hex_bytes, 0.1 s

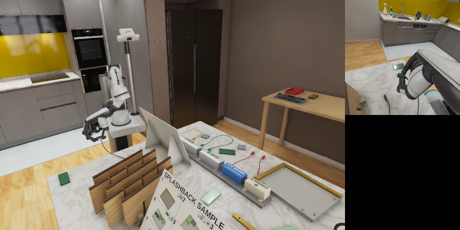R -446 572 1000, -5 91 -41, -99 -1 10, 0, tips 24 51 154, 26 80 157, 9 64 89, -15 61 80, -31 59 72. Base. Camera 795, -2 40 92, 100 4 0

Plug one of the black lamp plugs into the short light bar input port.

8767F46C6842827786FFF800800800800800800800800800800800800800800800800800800
